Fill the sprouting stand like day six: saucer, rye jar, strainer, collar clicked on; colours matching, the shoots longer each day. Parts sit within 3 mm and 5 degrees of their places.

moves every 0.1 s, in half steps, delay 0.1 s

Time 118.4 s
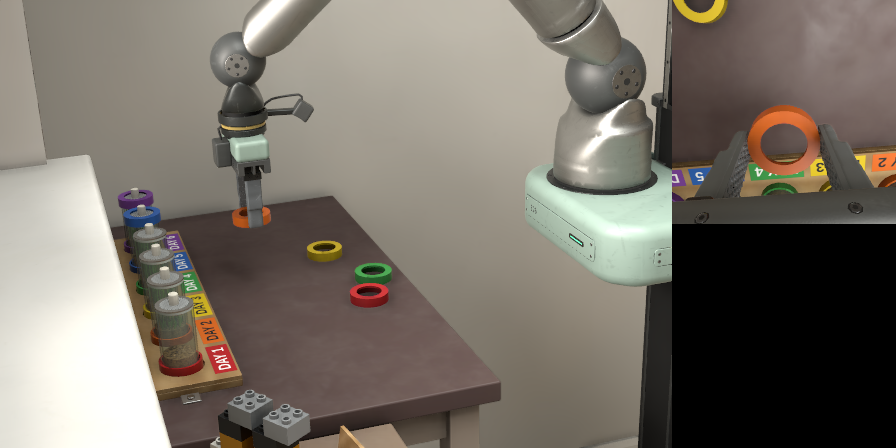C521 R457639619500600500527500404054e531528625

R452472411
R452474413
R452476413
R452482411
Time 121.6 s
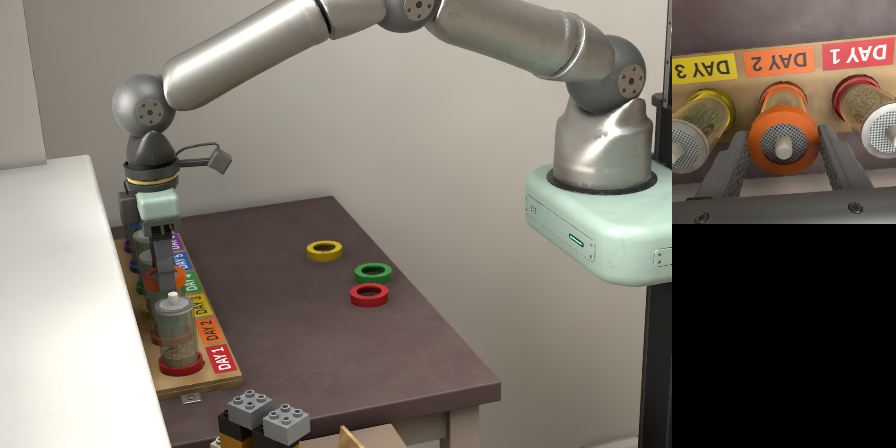C521 R433643575500600500527500404054e515559606

R502504502
hold
R500502500500500500511
hold
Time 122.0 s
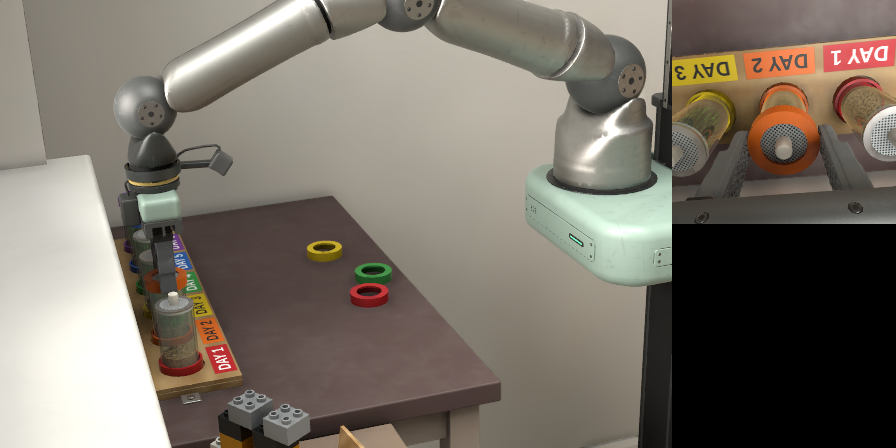C521 R433643575500600500527500404054e515559606

R500502500
R500502500
hold
hold
R505478503500498500500
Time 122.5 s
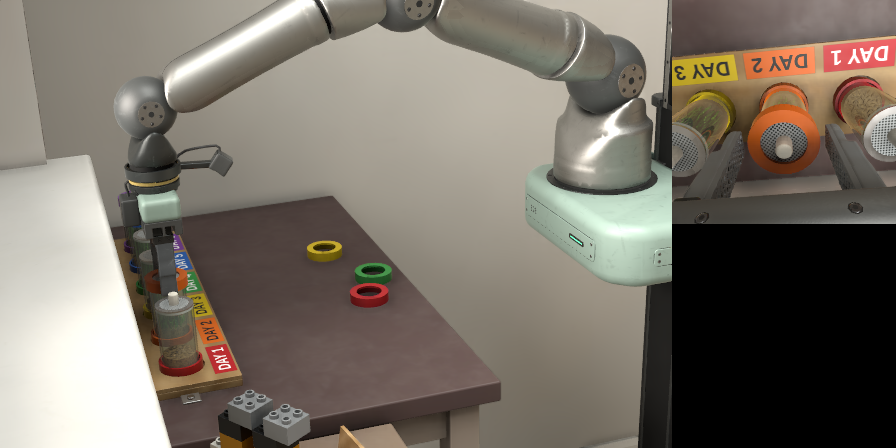C521 R433643575500600500527500404065e515559606

R512458508500496500504
R535464524498494502500
R558486542499490504500
R575502554499488504500e556414520
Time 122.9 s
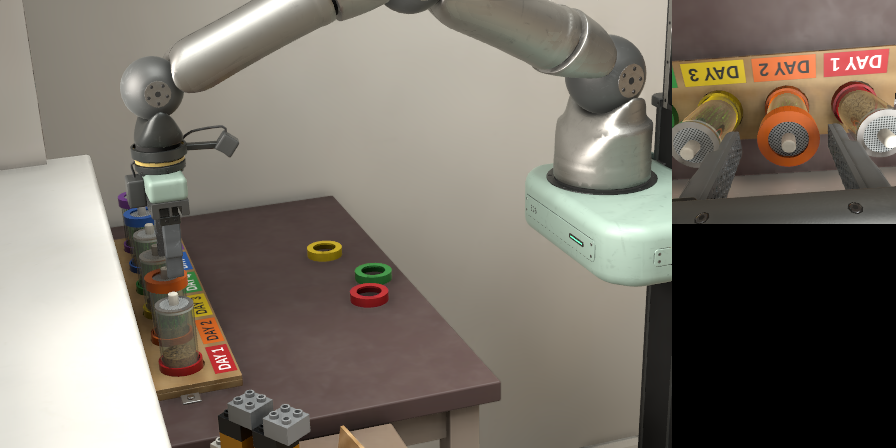C521 R437637578499600499530500405069e519550608

R582516559498488502500
R584524560498488502500
R584528562499486504500
R584530560499486504500
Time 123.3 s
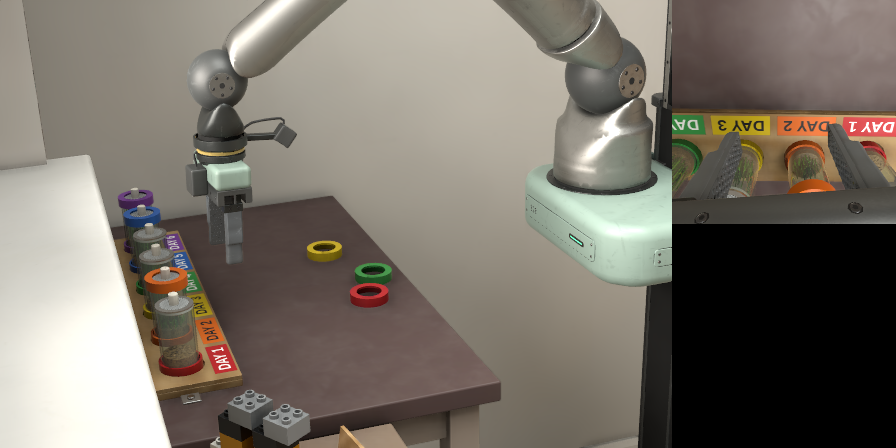C521 R454640590496600498539499408069e530533614

R584530560498486502500
R584528560498486502500
R584528560498488502500
R584530560498488502500
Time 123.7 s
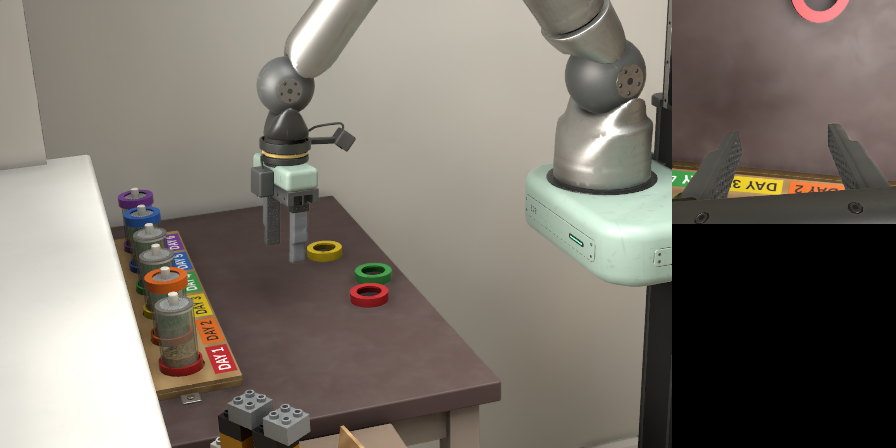C521 R473646604492600495549500413069e539523622

R584530560499486504500
R581530557499486504500
R577532553498488502500
R558534542498490500500
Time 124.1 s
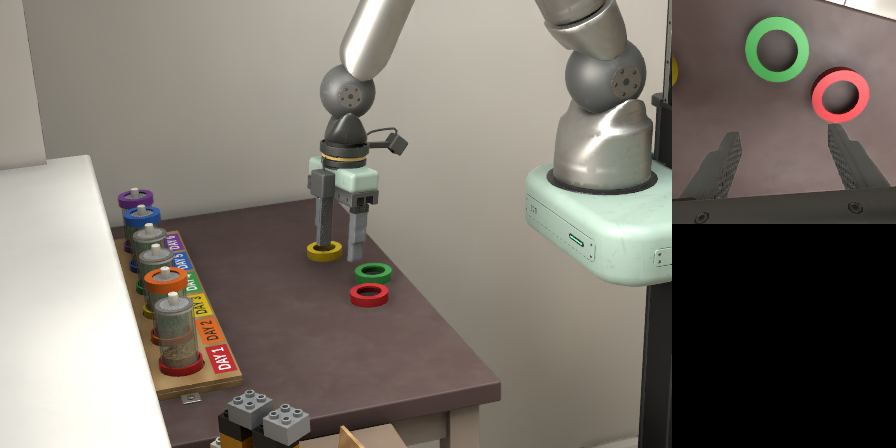C521 R492653617489599493558500418069e544517632

R537528528498494500500
R519516513
R507504503500498500500
hold
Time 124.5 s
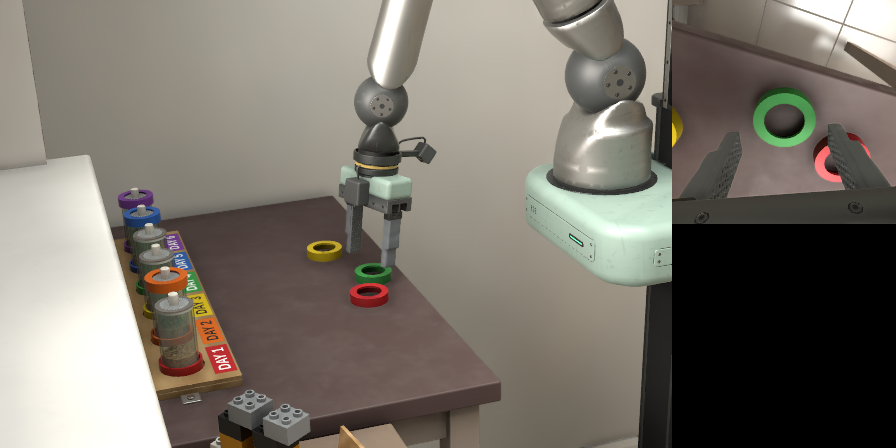C521 R501659623489599491562500421069e542517638

hold
R498520500
R498536498
R498532498
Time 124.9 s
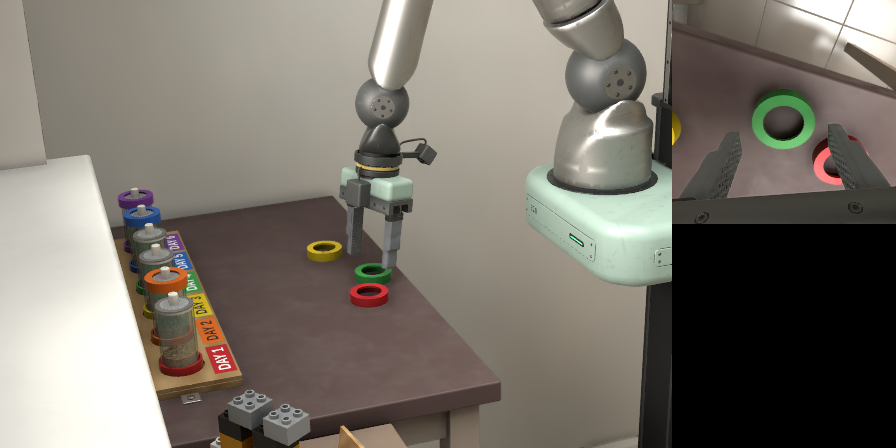C521 R501660623489599491562500422069e540518638

R502520500
R500510500
hold
R500500500
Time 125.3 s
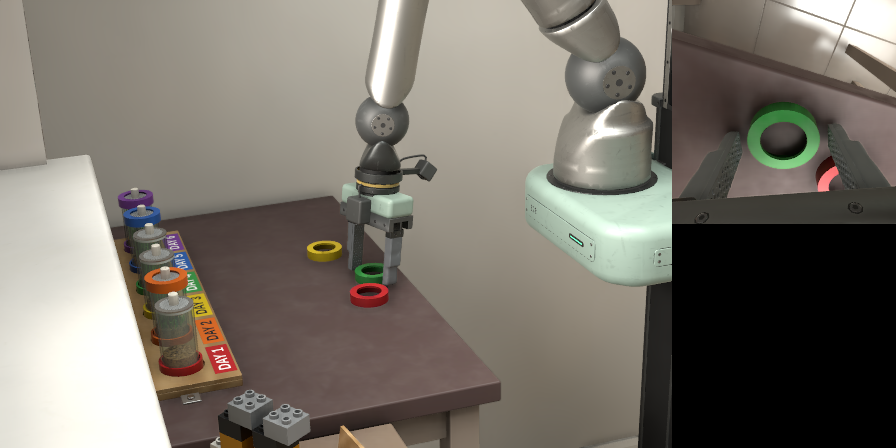C521 R501666623489599491562500422069e535522638

R500500500500500500479
hold
hold
hold
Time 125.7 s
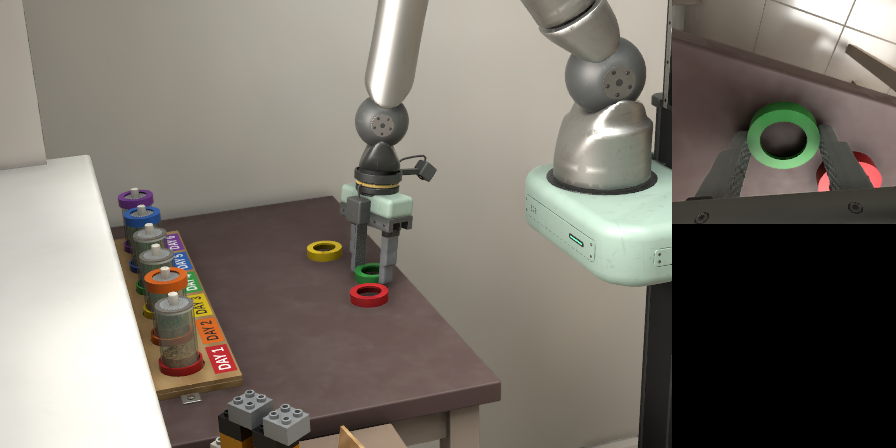C521 R501666623489599491562500422054e535522638

hold
R500500500500500500492
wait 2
R496476499500502500500
R487452498500504500500
R465442496500508500500
R436442495500510500500
